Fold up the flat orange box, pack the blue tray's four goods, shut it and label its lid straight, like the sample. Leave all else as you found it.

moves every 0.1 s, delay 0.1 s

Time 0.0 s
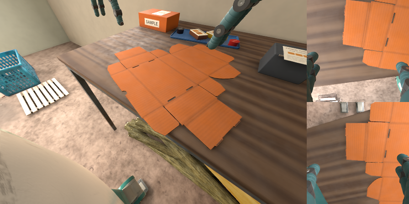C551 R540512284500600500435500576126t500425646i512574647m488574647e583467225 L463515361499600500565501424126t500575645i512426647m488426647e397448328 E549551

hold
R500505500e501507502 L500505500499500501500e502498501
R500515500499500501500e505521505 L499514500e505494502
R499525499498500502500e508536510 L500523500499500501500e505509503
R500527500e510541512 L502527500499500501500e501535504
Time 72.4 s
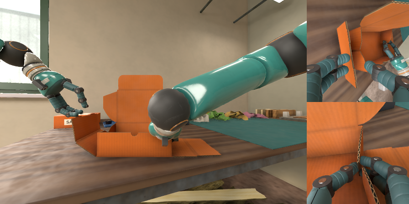C500 R509529341505550587600503493000t500495645i512510645m488510646e575471303 L434501337566571523575437480025t500520644i512479646m488477646e367463256 E500500

L495501503500501499500
hold
Lt500501500m500501500
hold
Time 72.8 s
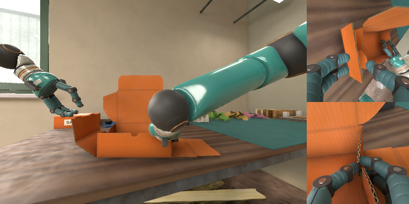C500 R509529341505550587600503493000t500495645i512510645m488510646e574471303 L429501338570568522571434478028t500523646i512478647m488477647e366463254 E500500

L495507504499501497500
L486515506499503492500
L485525506500504489500
L492533504500503489500
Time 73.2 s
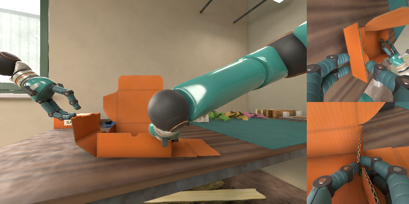C500 R509529341505550587600503493000t500495645i512510645m488510646e574471303 L426504338575563519566428476027t500523646i512478647m488478647e366465255 E500500

L507534503499503491500
L524531503499502494500
L533522502500501497500
L534511501
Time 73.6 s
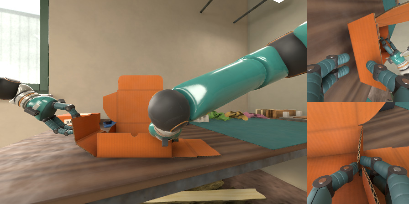C500 R509529341505550587600503493000t500495645i512510645m488510646e575471303 L431517339583553516556421474027t500523646i512478647m488478647e367474257 E500500

L532501501
L532495502
L528494502t500501500e504496508
L523496502t500501500i500501500m500501500
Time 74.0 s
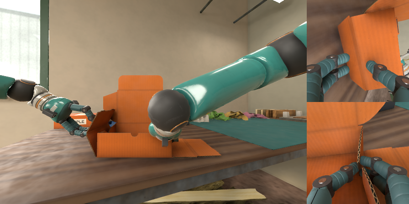C500 R509529341505550587600503493000t500495645i512510645m488510646e574471303 L445517338583553516555421473027t500522645i512478647m488478647e369477261 E500500

L520499502t500501500
L522501502i500499500m500499500
L519501502500498504500t500504500i500497500m500497500
L512501502501496512500t500503500i500499500m500499500
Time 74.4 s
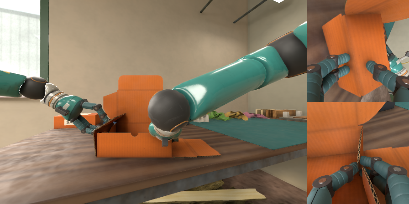C500 R509529341505550587600503493000t500495645i512510645m488510646e575471303 L455516338583554516556422474027t500523645i512478647m488478647e371476264 E500500

L509501501503495516500t500507500i500495500m500495500
L508502501504494517500t500504501i500497500m500499500
L507503501504494518500t500507501i500494500m500495500
L506504501505493518500t500504500i500497500m500497500
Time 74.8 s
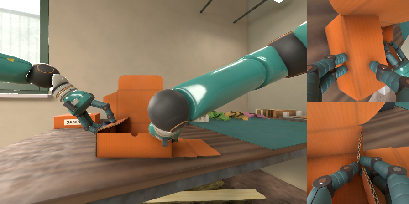C500 R509529341505550587600503493000t500495645i512510645m488510646e574471303 L458516338566570526575438476037t500529646i512474647m488475647e372469266 E500500

L506505501505493517500t500505500i500497500m500495500
L505506501504493517500t500502500i500500499m500498500
L504506501504492517500t500500499i500501500m500501500
L503506501503492517500t500494499i500504499m500505499
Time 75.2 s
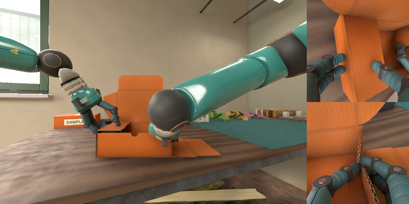C500 R509529341505550587600503493000t500495645i512510645m488510646e574471303 L460517338543582537590461481045t500533646i512472646m488471647e375464270 E500500

L503507501502492516500t500490498i500507499m500508498
L502509501502493514500t500489498i500508498m500508498
L501510501502494512500t500493499i500505499m500505499
L501511500502494511500i500505500m500505500
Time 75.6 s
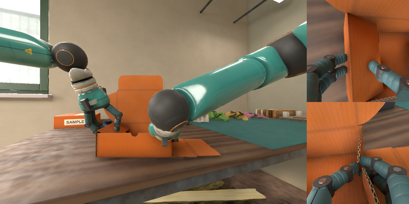C500 R509529341505550587600503493000t500495645i512510645m488510646e574471303 L460520337520587544598483490033t500526644i512476646m488476645e381464278 E500500

L501511500502495509500t500496500i500504500m500505500
L500513501501496507500i500505500
L499513501501498505500t500496500i500506499m500507499
L499513501501499502500t500496499i500507498m500507498e501503502
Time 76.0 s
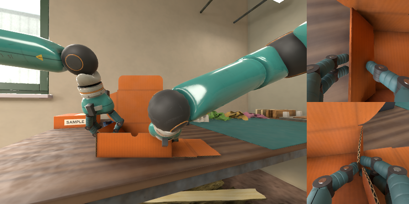C500 R509529341505549587600503493000t500495645i512510645m488510646e574471303 L460523337505587549600496497026t500522644i512479646m488479646e386465283 E500500

L498513501501501499500t500495499i500507498m500508498e496502497
L498511501501502497500i500507499
L497510501501503496500
L497510502501503496500t500496500
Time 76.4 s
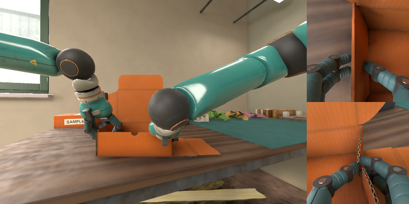C500 R509529341505549587600503493000t500495645i512510645m488510646e575471303 L459525337507585552600494496018t500519643i512483645m488483645e386465283 E500500

L497511502501503495500
L496511502501503494500m500504500
L495511501500504494500
L495509499500504494500
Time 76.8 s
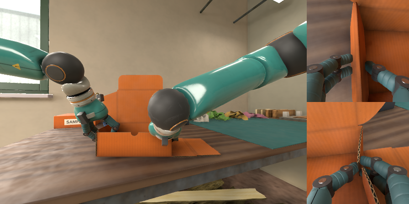C500 R509529341505549587600503493000t500495645i512510646m488510646e574471303 L458526337515583554599488492017t500519644i512484645m488485644e381466279 E500500

L496509498500503496500t500494499m500502500
L497508499t500493498i500501500
hold
hold
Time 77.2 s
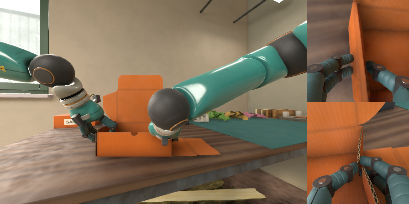C500 R509529341505549587600503493000t500495645i512510645m488510646e574471303 L457526336522580556598482487018t500521645i512485645m488486645e378466275 E500500

L497507500
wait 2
R503507507t500516492i500487496m500489495e492496501
R503499507t500522487i500482493m500484492e489486501 Lm500501500
R502497507e491489501
R501496505t500517490i500486494m500487494e497493501
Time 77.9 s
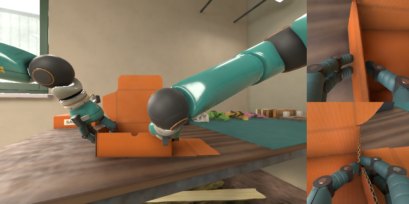C500 R510528342506550587600501492000t500495645i512510646m488510646e573468303 L457527336522580555598482487017t500520644i512485645m488486645e378466274 E500500

R501494502t500506497i500495498m500496498
R501491501501499499500t500499500i500501500m500501500
R501481501498495501500t500498500i500503500m500502500
R501471500495490504500t500504499i500498500m500497499 Li500503499
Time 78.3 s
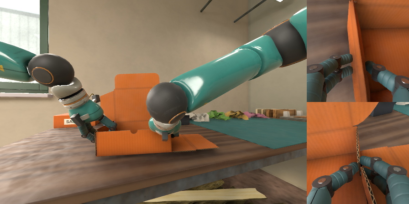C500 R510525342506550587600500493001t500493646i512511646m488512647e572465303 L457526336522580555598482487017t500519644i512484645m488485645e378466274 E500500

R498466499493487506500t500513494i500491497m500489496 Lt500495498m500502499
R494468499491485507500t500521488i500484493m500482492
R484477501491485507500t500522486i500484492m500479490 Lt500496499i500506499m500503499
R474487503491485508500i500486493e509490494
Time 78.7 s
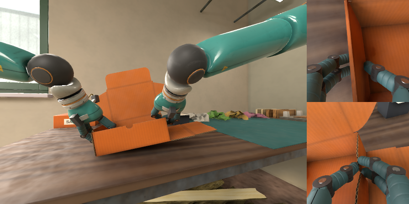C500 R509513342488558581599508509000t500495645i512508646m488512647e586454298 L456526336521581555598483488017t500517643i512482646m488484645e377466273 E500500

R468494504491485509500t500523486i500486494e503494497 Lt500498500i500509498m500505499
R465496503491484510500m500481491
R461499501490483510500i500483494
R465497505490484509500t500515490i500488495m500489495 Lt500495499i500509498m500505499
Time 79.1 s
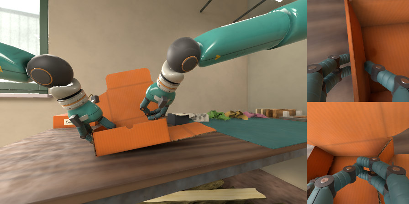C500 R494509343462565566592524530000t500501643i512506644m488505644e588451296 L457527335521581555598483488018t500520644i512484646m488485645e377466273 E500500

R467498504490484509500t500515490i500488495m500488495 Lt500491497i500504499
R468498504491485509500e489500505 Lm500503499
R468498504491486508500t500516490 Lt500490497
R466497504492486508500i500488494
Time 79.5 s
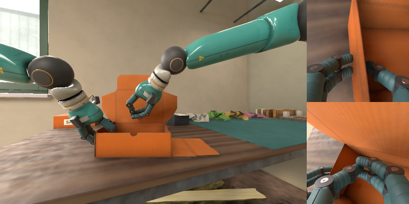C500 R479508344441566546580540545000t500501643i512505644m488505644e585453297 L457528335521581555598483487018t500520645i512485645m488486645e378467273 E500500

R466499504492486508500m500488494 Lt500494498i500502499m500502500
R466500504493488508500t500511494i500492497m500492497 Lt500493498i500503499
R467505503496492505500t500504497i500497499m500497499 Lt500492498i500504499m500503500
R472509501t500498500i500502501m500502501 Lt500491497i500505499m500504499
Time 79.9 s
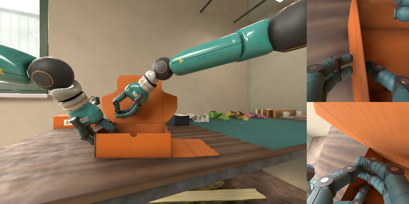C500 R464507345427563526565554553000t500500643i512505644m488505644e576457301 L457528335521581555598483487018t500520645i512485645m488485646e378467274 E500500

R483506499t500497500i500503501m500503501
Rt500498500
Li500504499
hold
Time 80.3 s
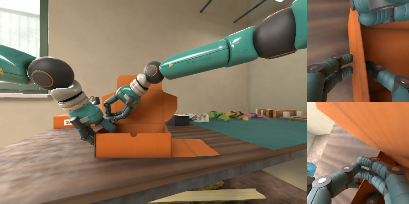C500 R458509345426563525565554554000t500497644i512508645m488507645e569460303 L457528335521581555598483487017t500519645i512485645m488485646e378467274 E500500

R500501501499500500500t500504499i500498500m500498500
Rt500512494i500491496m500491496
R500504500t500519489i500485493m500485493
R500509500t500512493i500490495m500490495
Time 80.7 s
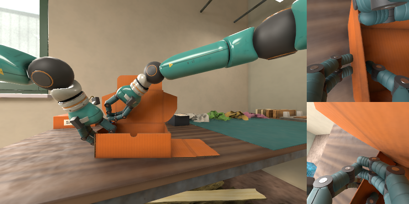C500 R458510345426563525564555553000t500500643i512506645m488506645e569460303 L457528335521581555598483487017t500519645i512485645m488485646e378467273 E500500

R500512500t500505498i500496499m500496499
R501512501t500498501i500501501m500501501
R502511502t500496501i500503501m500503501
R503514503500500500500
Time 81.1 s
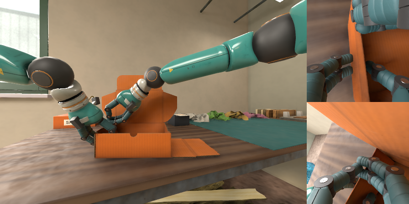C500 R458513345426563525564555553000t500499643i512506645m488505645e569462303 L457528335521581555598483487017t500519645i512485645m488485646e378467273 E500500

R503518502i500501500e500506501
R503521502
R503521500
R502519499t500502499m500512506
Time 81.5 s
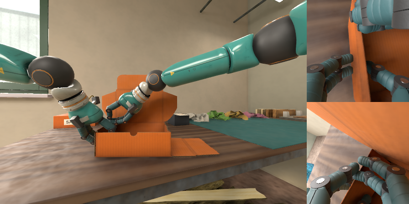C500 R459515347425561526563556554000t500494644i512508646m488496640e570463303 L457528336521581555598483487016t500518644i512485645m488486645e378467274 E500500

hold
Rt500502499m500514507
hold
R500520498i500499500m500515507
R500525498
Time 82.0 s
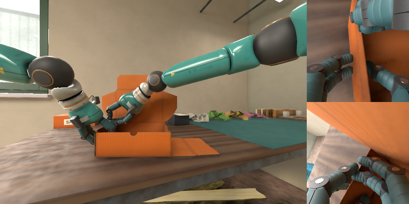C500 R459515347425561526563556554000t500493644i512508646m488496639e570464303 L457528336521581555598483487016t500518644i512485645m488486645e378467274 E500500

R500527497
R500525497t500502500m500517509 Lt500492497i500505498m500505499
Rt500507498i500501501m500508504 Lt500494498i500508498
Rt500510497i500498499m500499500
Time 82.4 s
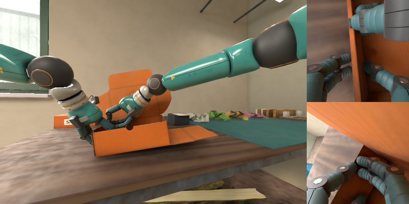C500 R459518348424560526563556554002t500489646i512506645m488509645e570465303 L456528336521581555598483488014t500516643i512483646m488485646e377466274 E500500

Rt500513496m500496499
R502521497t500513496i500497499m500496499
R502526498t500514495i500498499m500496499
R502529498t500515495i500498499m500496499
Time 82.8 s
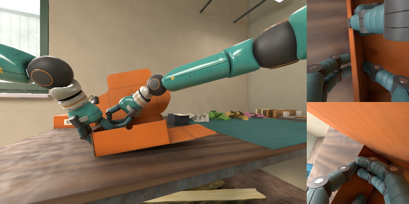C500 R459518347424559526563557554000t500490646i512504645m488506645e570466303 L456528336521581555598483488014t500516644i512483646m488485646e377466274 E500500

R503529498t500516494i500498499 Lt500496499i500510497m500506498
Rt500518493i500498499m500497499
Rt500519492i500497499m500497499
Rt500521491m500497499
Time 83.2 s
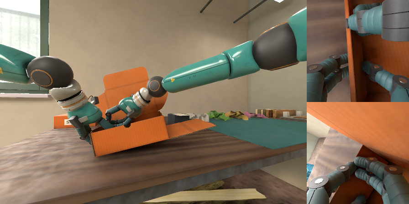C500 R458518348423558526562557554000t500488647i512502644m488502644e570467304 L456528336521581555598483488014t500515643i512482646m488485646e377466274 E500500

R505529497t500522491i500498499m500497499
R505531497t500522490i500498499m500497499
R505532498t500522490i500498499m500497499
Rt500523489i500497498m500497498
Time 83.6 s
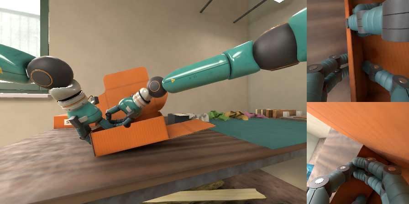C500 R458518348423557526561558554000t500489647i512500643m488499643e570467304 L456528336521581555598483488014t500515643i512482646m488485646e377467274 E500500

Rt500524488
Rt500525488i500497498m500497498 Lt500498499i500512496
Ri500497499
Rt500526487i500497499m500497498 L504503502t500493497i500515494m500510496
Rt500527486i500496498m500496498 L504504501t500491497i500517494m500512496
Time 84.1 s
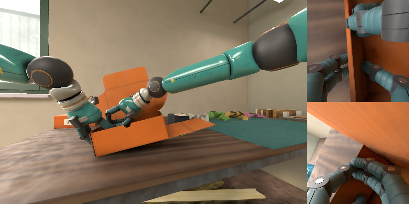C500 R458518348422557526561558554000t500489647i512498642m488498642e570467304 L456528336521581555598483488013t500515643i512483646m488485646e377467274 E500500

L504505501t500491497i500517494
Rt500528485i500496498m500495498 L505507501
Rt500529485i500496498 L505507501i500516494
hold
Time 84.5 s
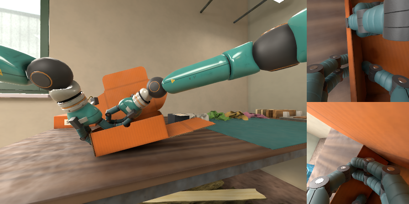C500 R458518348422557526561558554000t500490646i512497641m488497642e570467304 L456528336520581555598483488011t500513643i512484646m488487645e377467274 E500500

Rm500496497
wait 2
L505508501
L505510501
L505511501t500490496i500512496
L505513501
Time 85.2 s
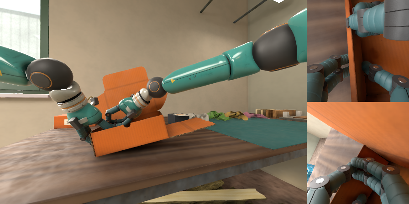C500 R458518348422557526561558554000t500490646i512497641m488497641e570467304 L455528336520581556598483488010t500513643i512484645m488487645e377467274 E500500

hold
hold
hold
L504513501
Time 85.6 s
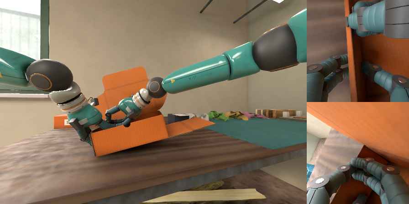C500 R458518348422557526561558554000t500490646i512497641m488497641e570467304 L456529336521580556598483488009t500512642i512484645m488487645e377468274 E500500

L504515501
L504516501
L504517501
hold
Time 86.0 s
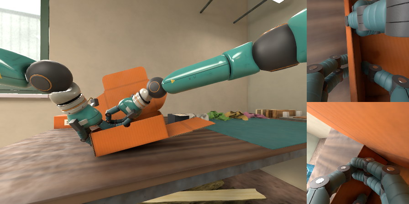C500 R458518348422557527561558554000t500490646i512497641m488497641e570467304 L456529336521580556598483488009t500512642i512484645m488487645e377468274 E500500

hold
hold
R506522498 L504511500498500501500
R506513498 L504507500498499502500
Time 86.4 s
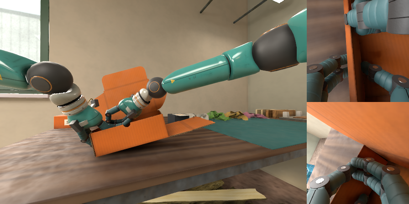C500 R458518348422557526561558554000t500490646i512497641m488497641e570467304 L456530336521580556598483488009t500512642i512484645m488487645e377468274 E500500

R505507498 L504505501498499503500
R503502499i500495497 L503502501498499503500
R500498499t500524486 L502501501499499502500
R497494498m500492497 L502500501500499501500
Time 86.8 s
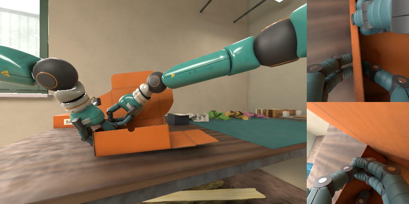C500 R459516346425561525564556553000t500496645i512499642m488501642e570464303 L456529336516582555599487490010t500513643i512485645m488487646e379468276 E500500

R496490498t500521487 L502499501
R497489498t500514492i500497499m500495499 L502500501500500500500
R498490499t500511494i500498500m500497500 Lt500491497i500509498m500509497
R499492500t500512493i500497499m500496499 L500500500t500491497i500506499m500507498
